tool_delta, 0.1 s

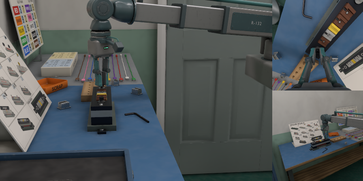R -111 269 1142, 0 100 0, -75 0 -67, 12. Base. Camera 1217, 0 25 97, 100 0 0

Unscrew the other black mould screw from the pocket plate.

R501499498500500497488 B500500500
